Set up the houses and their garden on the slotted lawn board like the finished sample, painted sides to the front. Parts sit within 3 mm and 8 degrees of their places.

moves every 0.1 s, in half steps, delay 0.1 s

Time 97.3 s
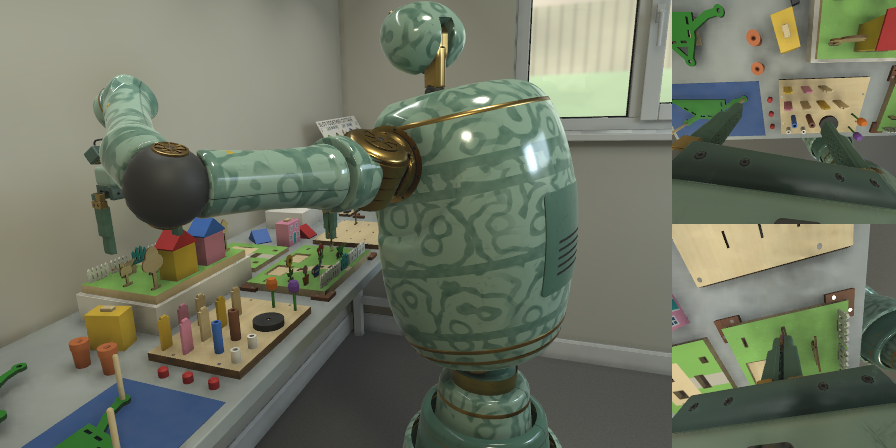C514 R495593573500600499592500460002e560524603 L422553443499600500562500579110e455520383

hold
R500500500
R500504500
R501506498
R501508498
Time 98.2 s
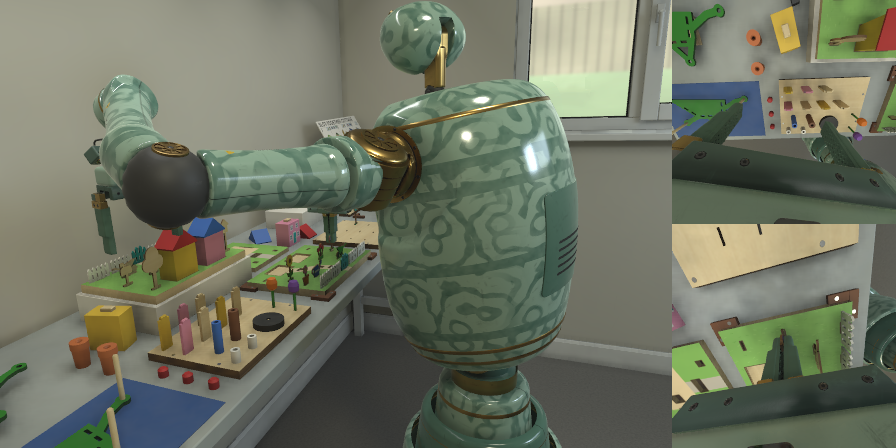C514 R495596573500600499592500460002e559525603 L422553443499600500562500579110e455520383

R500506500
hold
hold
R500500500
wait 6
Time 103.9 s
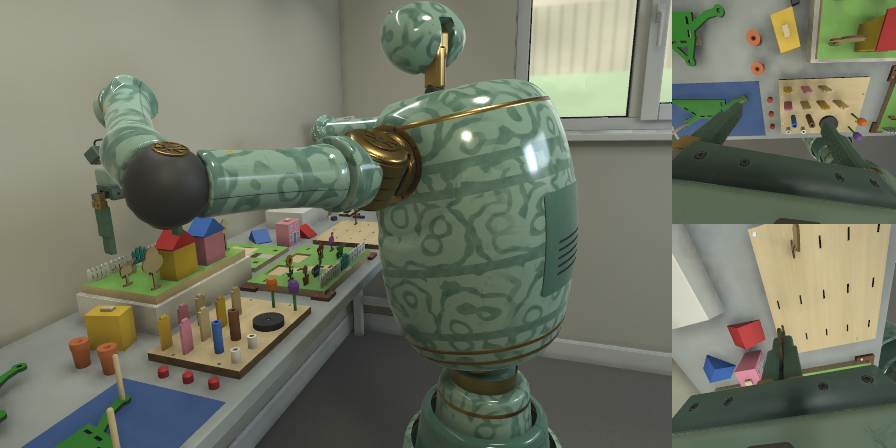C514 R492580620500600500592500460002e563522604 L422553443499600500562500579110e455520383

R467500400e473486490
R465500399e468486486
R466500402e463488482
R468500406
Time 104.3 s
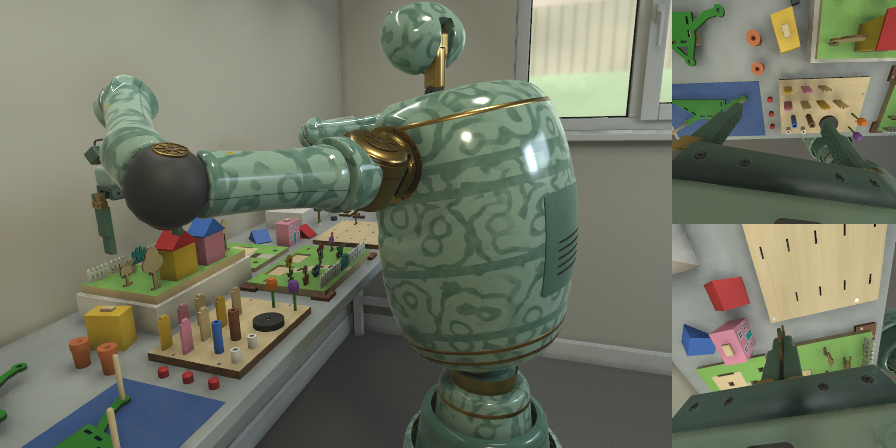C514 R485580599500600500592500460002e557520602 L422553443499600500562500579110e455520383

R473506420
R480516440
R489528462
R494534481
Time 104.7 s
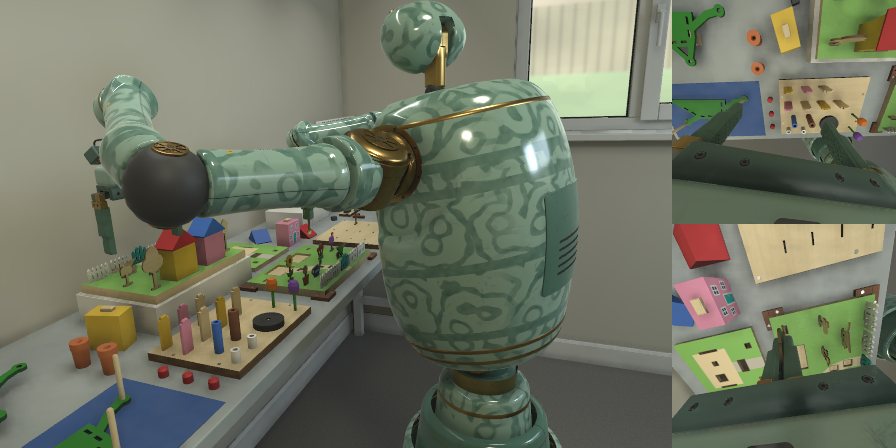C514 R479582582500600499592500460002e549519598 L422553443499600500562500579110e455519383

R498530493
R500522500
R502514501
R502506501
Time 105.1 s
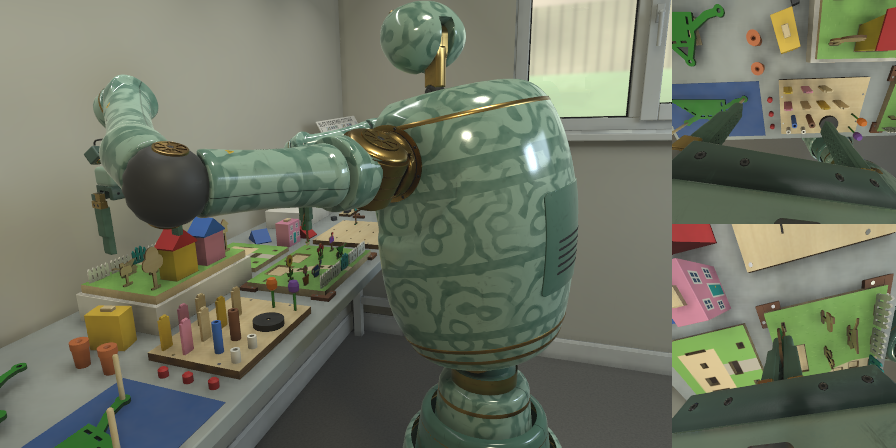C514 R478589579500600499592499460002e548523597 L422553443499600500562500579110e455519383

R500502500
hold
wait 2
R501500498
R501504498
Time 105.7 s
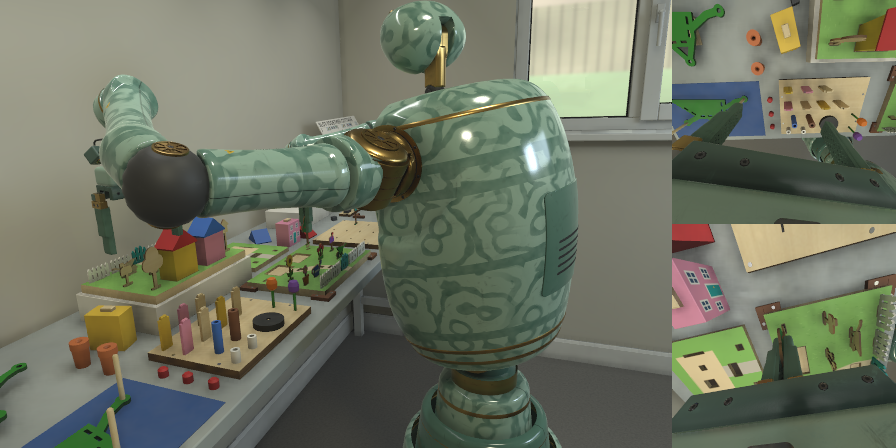C514 R478590579500600499592500460002e548523597 L422553443499600500562500579110e455519383

R501506498
R501508498
R500508500
R500508500
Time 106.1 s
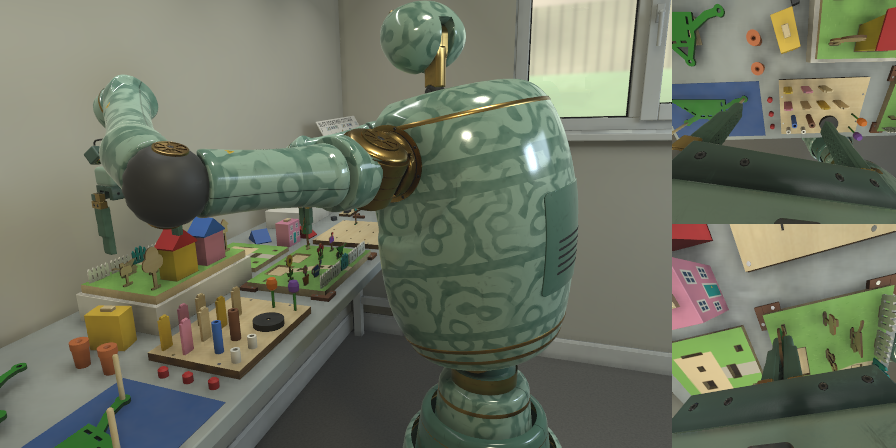C514 R478591579500600499592500460002e548524597 L422553443499600500562500579110e455519383

R500508500
R500508500
R502506501
hold
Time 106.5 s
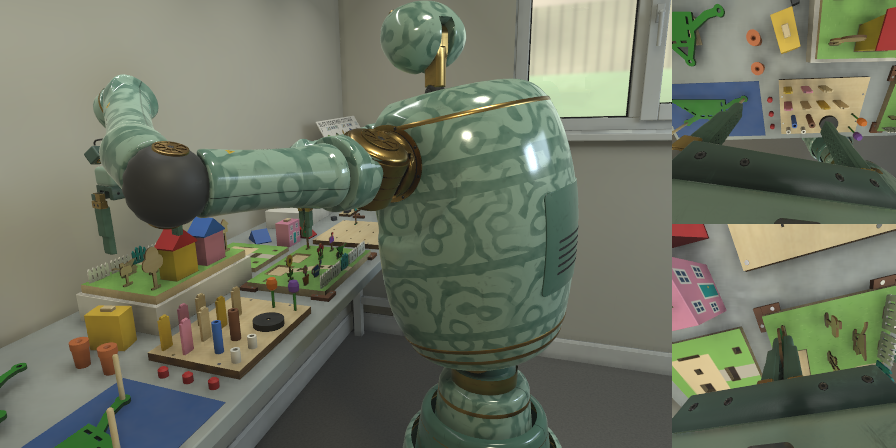C514 R478593579500600499592500460002e547525597 L422553443499600500562500579110e455519383

hold
R500502500500500500520
hold
hold
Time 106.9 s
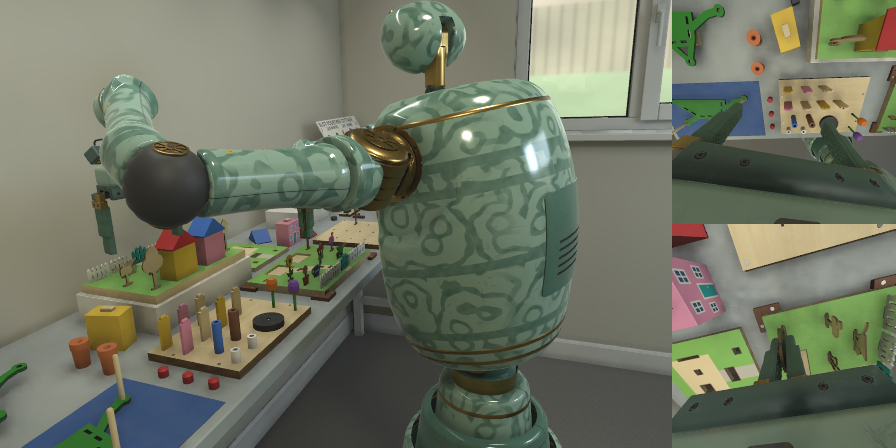C514 R478593579500600499592500460021e547526597 L422553443499600500562500579110e455519383

hold
R503498500
R503492500
R501484498
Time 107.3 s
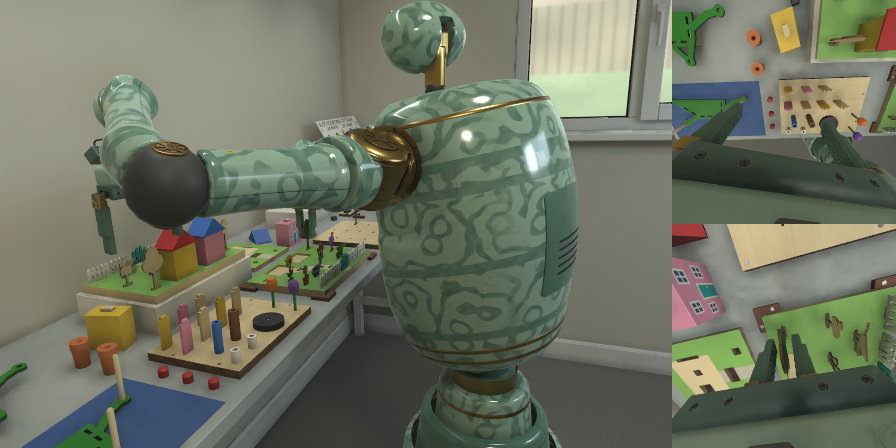C514 R478593579500600499592500460022e547526597 L422553443499600500562500579110e455519383

R501476498
R500468500
R500466500
R502470501
